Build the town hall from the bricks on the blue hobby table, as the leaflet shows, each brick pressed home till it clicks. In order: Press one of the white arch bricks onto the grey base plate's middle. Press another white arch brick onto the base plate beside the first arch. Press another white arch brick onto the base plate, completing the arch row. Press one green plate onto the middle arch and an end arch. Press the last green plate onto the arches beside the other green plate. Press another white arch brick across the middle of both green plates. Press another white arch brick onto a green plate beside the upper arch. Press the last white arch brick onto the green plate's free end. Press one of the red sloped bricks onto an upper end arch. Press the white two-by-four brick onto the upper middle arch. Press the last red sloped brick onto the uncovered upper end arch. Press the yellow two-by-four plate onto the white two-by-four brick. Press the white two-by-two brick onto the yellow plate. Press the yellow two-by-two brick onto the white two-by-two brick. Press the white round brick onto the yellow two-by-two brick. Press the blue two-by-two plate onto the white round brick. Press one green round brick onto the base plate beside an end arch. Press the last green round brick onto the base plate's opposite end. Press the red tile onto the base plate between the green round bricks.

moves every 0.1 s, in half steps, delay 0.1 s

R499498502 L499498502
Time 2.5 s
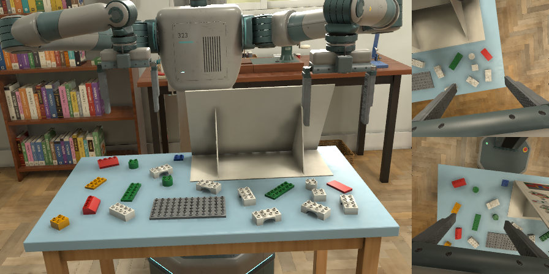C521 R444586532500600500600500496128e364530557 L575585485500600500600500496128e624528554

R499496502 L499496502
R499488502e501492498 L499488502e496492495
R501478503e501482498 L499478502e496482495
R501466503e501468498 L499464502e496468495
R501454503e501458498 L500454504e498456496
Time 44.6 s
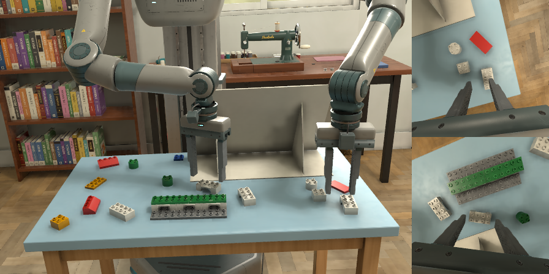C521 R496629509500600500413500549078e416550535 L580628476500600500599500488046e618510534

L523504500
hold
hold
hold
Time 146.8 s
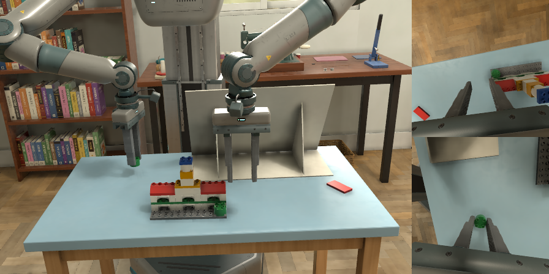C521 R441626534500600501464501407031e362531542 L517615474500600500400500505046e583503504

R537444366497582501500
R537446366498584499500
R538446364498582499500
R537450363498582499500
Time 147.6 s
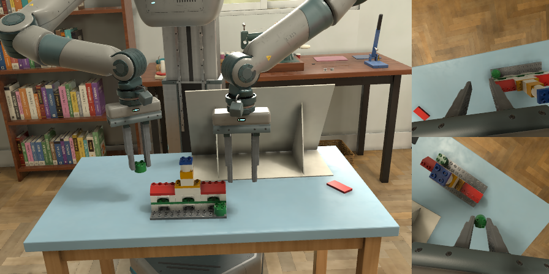C521 R454612491500600501404500471030e380528530 L517615474500600500400500505046e583503504

R544524386497566501500
R541546410497548501500
R532570447497530501500
R523586477
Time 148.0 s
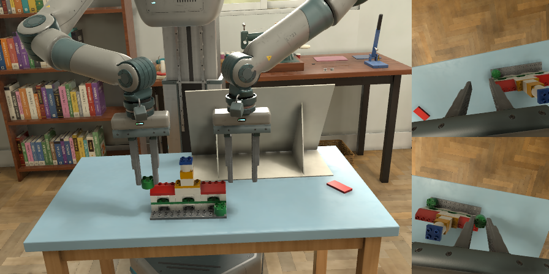C521 R461617474500600501400500502030e396531526 L517615474500600500400500505046e583503504

R513584501
R508574514498500499500
R503548514
hold
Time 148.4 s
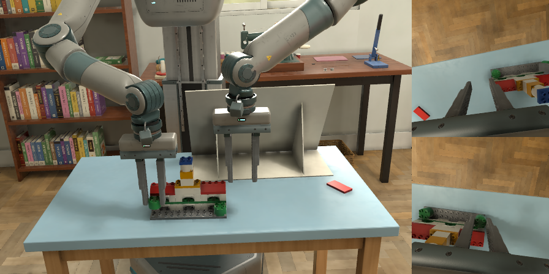C521 R463630475500600501400500504030e401537529 L517614474500600500400500505046e583503504

R499508506
hold
hold
hold
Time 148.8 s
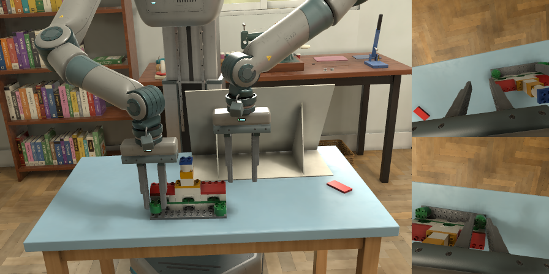C521 R463631475500600500400500504030e401538529 L517615474500600500400500505046e583503504

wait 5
R497500505
R498504508500502500500
R498508508
R500508507
R500510504
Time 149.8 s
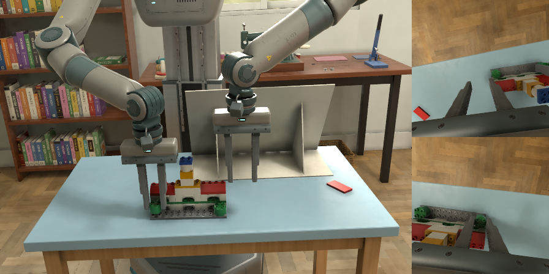C521 R462632476500600500400500505030e401538529 L517615474500600500400500505046e583503504

R500510504
R498514503
R498516503
R499516502
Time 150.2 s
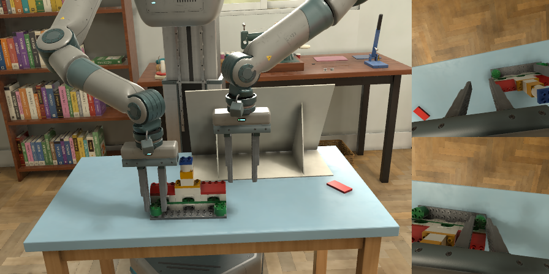C521 R462634476500600501400500505030e402539530 L517615474500600500400500505046e583503504

R499518502
hold
hold
R499506502
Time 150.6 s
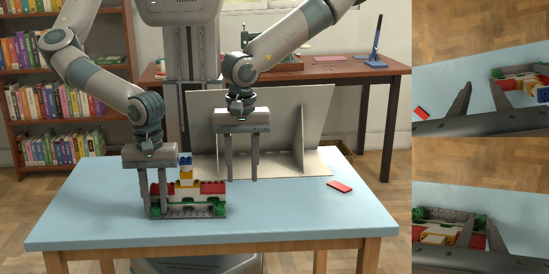C521 R462635476500600500400500505030e403540530 L517614474500600500400500505046e583503504

R499500502
hold
R499498502
hold
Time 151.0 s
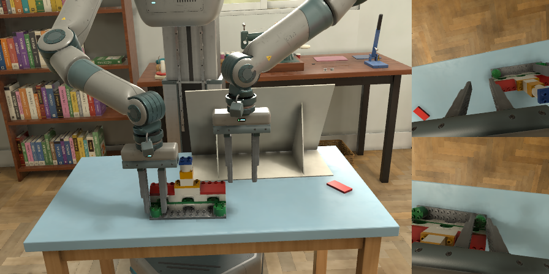C521 R462635476500600501400500505030e402540530 L517615474500600500400500505046e583503504

hold
R499498502498500499510 L514502511500486500531
L531508519500470500500
L557516530500448500500
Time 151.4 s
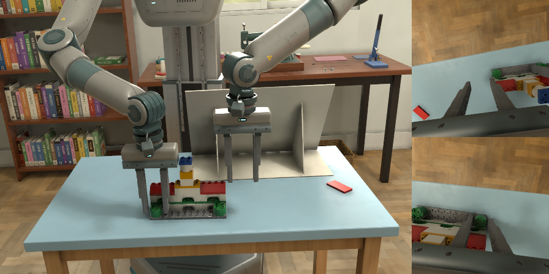C521 R463635476500600500400500505040e402540530 L518615475500600500400500500078e585503505

R500494504 L573520538500432500500
R500478504 L588524544500420500500e569510544
R496462502 L596526547500414500500e574512552
R484448495 L599526549500412500500e575512557
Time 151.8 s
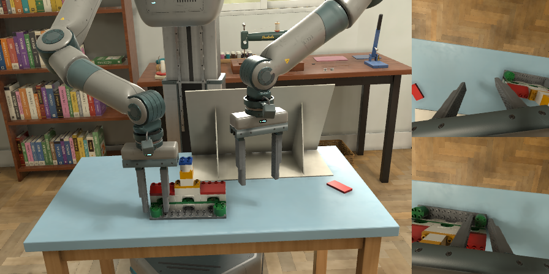C521 R463632476500600500400500505040e401539530 L531619481500600500408500461077e596505512

R470442488500500500506 L599524549500410500500e575514562
R449432492 L599524549500410500500e573514565
R433426499 L600520547500410500500e570508566
R424430524 L602518548500410500500
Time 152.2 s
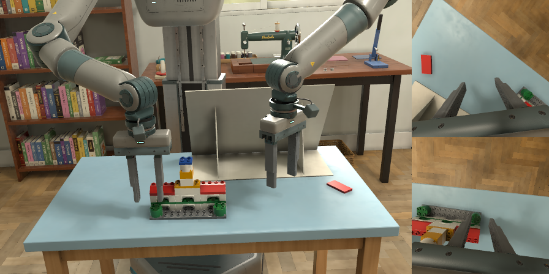C521 R456623475500600500400500505046e393534529 L547623488499600500437500422077e608507522

R422442551 L603514546501410498500
R425458585 L603514546501410498500
R429472609e391490544 L605514547501410498500
R434486624 L606512546498408499500
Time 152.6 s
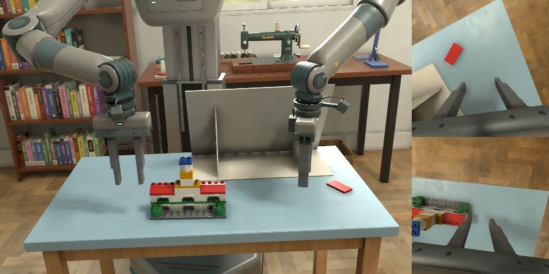C521 R445615485500600499400500505046e376530533 L563626495500600500481500402077e619507534

R441494623 L606512546498410499500
R452500609 L602510544498412499500
R466502587 L594510541500418500500
R479500553 L578508533500432500500
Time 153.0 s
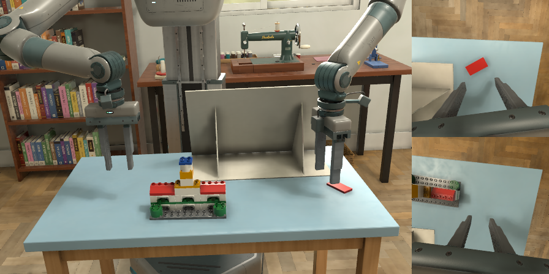C521 R437614502500600499400500505046e363531542 L580628501500600500529500404077e627505546

R489500529 L559506526500448500500
L536502515500468500500
L518500509
hold
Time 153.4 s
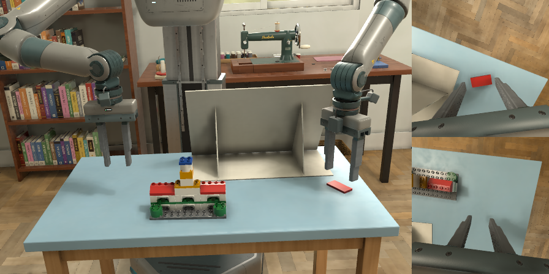C521 R436614505500600500400500505046e361531543 L587629504500600500550500414077e630504551

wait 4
L498498503
hold
hold
L499520502e491508485
L498540499e482520475
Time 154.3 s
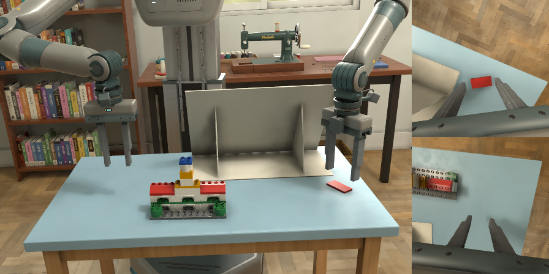C521 R436614505500600500400500505046e361531543 L587629505500600500551500414077e630504550

L498552499e478526470
L500548500
L499530502
hold
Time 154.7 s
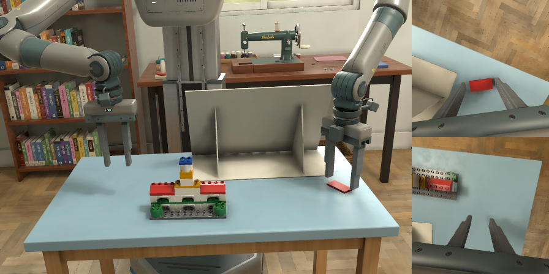C521 R436615505500600500400500505046e361531543 L587637504500600500551500414077e627507547

hold
L498500503500500500460
L499498502500500500460
L499498502500500500460
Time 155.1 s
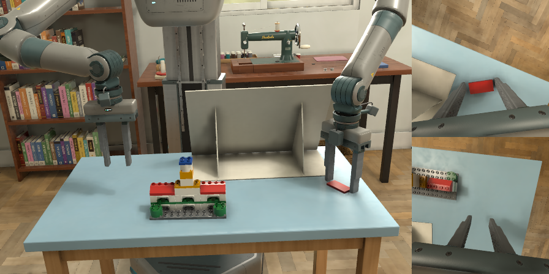C521 R436614505500600500400500505046e361531543 L588638504500600500551500414063e627508547

L499498502500500500490
L499498502500500500490
L499498502500500500490
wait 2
L497496501
L491488499500504500500
L482478496498510499500
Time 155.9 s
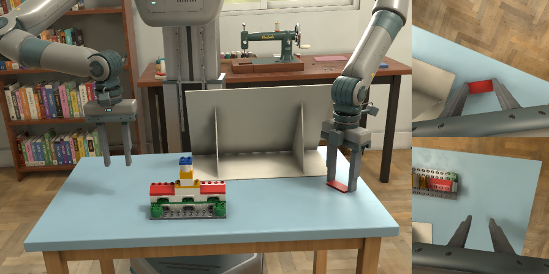C521 R436614505500600500400500505046e361531543 L587638504500600500551500414063e627508547

L456472487498524499500
L430472476500540500500
L400474465500556500500
L380476455500568500500
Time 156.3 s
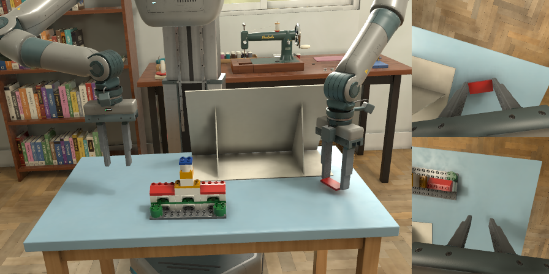C521 R436614506500600500400500505046e361531543 L579634501500600500534500406063e625508543

L369476450500574500500
L365474445500578500500e422514408
L365474445500580500500e414506403
L365476441500580500500e407504403
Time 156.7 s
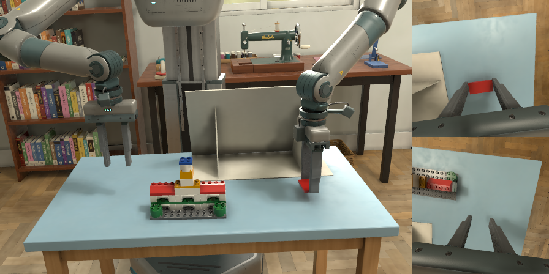C521 R436614505500600500400500505046e361531543 L558630493500600500494500400063e614510530

L367476438498580499500
L370476433498578499500
L369476430498578499500
L372478426499578502500
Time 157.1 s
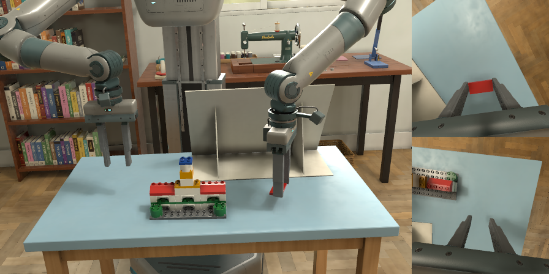C521 R436614505500600500400500505046e361531543 L538627482500600500452500412063e599511516

L371480428499580502500
L369484430500580500500
L365488441498580499500e370504437
L360492452498580499500e366506444
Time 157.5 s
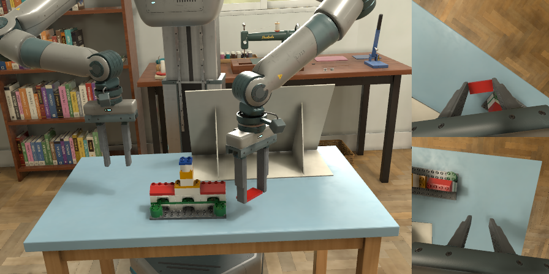C521 R436614505500600500400500505046e361531543 L517625471500600501420500440063e580511505

L357500474497580501500e367512454
L355508491499578502500e368520464
L363518510499576502500e377524474
L376528523499570502500
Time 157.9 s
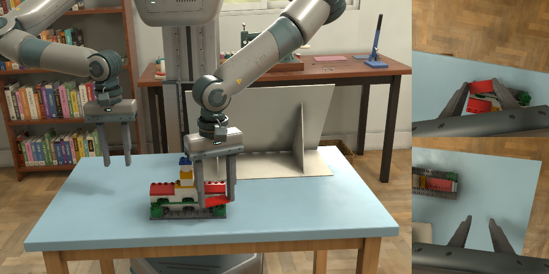C521 R435614505500600500400500505046e361531543 L495626468500600500402500479063e560513498

L407536530499554502500
L437538530500536500500
L468528522
hold
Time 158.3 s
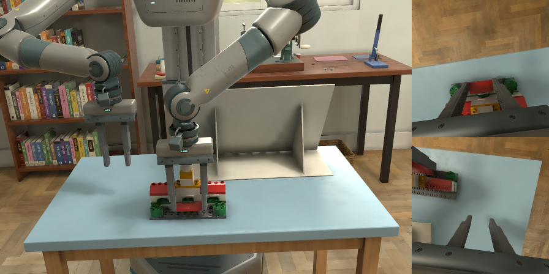C521 R435614505500600500400500505046e361531543 L482632472500600500400500504063e549518498

hold
hold
L501500503
hold
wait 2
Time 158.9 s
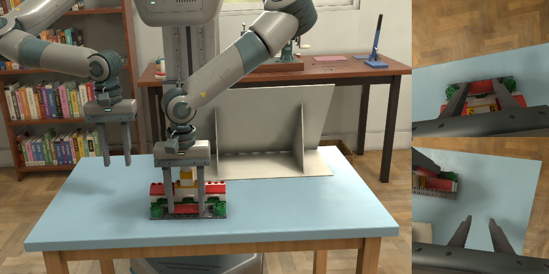C521 R435614505500600500400500505046e361531543 L482633472500600500400500505063e548518498

L502498501
L503498502
hold
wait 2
L501502505
